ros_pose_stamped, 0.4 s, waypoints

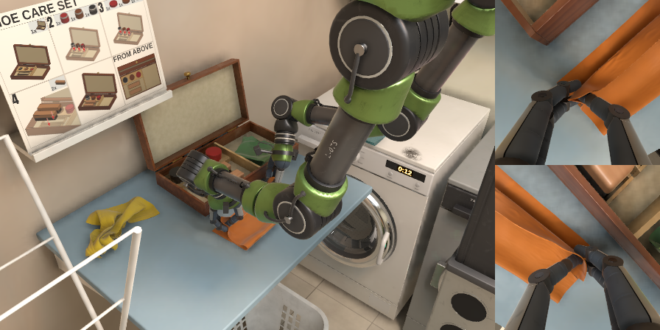R 522 -105 912, 18 14 -97, 74 -67 4, 0, tips 0 -2 144, 12 4 148, -12 5 146. L 509 119 911, 16 -11 -98, -70 -71 -3, 0, tips 0 6 144, 12 -3 148, -12 0 146. Base. Camera -179 808 1815, 53 -61 -59, -75 -66 -1
right_pose: {position: {x: 0.5220, y: -0.1052, z: 0.9115}, orientation: {x: -0.907, y: -0.406, z: -0.110, w: 0.028}}
right_gripper: {position: 0.0000}
right_thumb: {thumb_x: 0.0000, thumb_y: -0.0017, thumb_z: 0.1441}
right_index: {index_x: 0.0115, index_y: 0.0035, index_z: 0.1480}
right_middle: {middle_x: -0.0115, middle_y: 0.0049, middle_z: 0.1464}
left_pose: {position: {x: 0.5087, y: 0.1194, z: 0.9113}, orientation: {x: 0.920, y: -0.379, z: 0.094, w: 0.021}}
left_gripper: {position: 0.0000}
left_thumb: {thumb_x: 0.0000, thumb_y: 0.0056, thumb_z: 0.1445}
left_index: {index_x: 0.0115, index_y: -0.0029, index_z: 0.1475}
left_middle: {middle_x: -0.0115, middle_y: -0.0005, middle_z: 0.1464}
base: {forward: 0.0000, left: 0.0000, turn_left: 0.000}

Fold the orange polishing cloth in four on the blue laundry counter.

right_pose: {position: {x: 0.5253, y: -0.1047, z: 0.9020}, orientation: {x: -0.907, y: -0.405, z: -0.111, w: 0.028}}
right_thumb: {thumb_x: 0.0000, thumb_y: 0.0259, thumb_z: 0.1253}
right_index: {index_x: 0.0115, index_y: -0.0227, index_z: 0.1320}
right_middle: {middle_x: -0.0115, middle_y: -0.0183, middle_z: 0.1332}
left_pose: {position: {x: 0.5111, y: 0.1195, z: 0.9017}, orientation: {x: 0.920, y: -0.379, z: 0.095, w: 0.020}}
left_gripper: {position: 0.0005}
left_thumb: {thumb_x: 0.0000, thumb_y: -0.0236, thumb_z: 0.1254}
left_index: {index_x: 0.0115, index_y: 0.0232, index_z: 0.1318}
left_middle: {middle_x: -0.0115, middle_y: 0.0242, middle_z: 0.1318}
base: {forward: 0.0000, left: -0.0001, turn_left: 0.000}
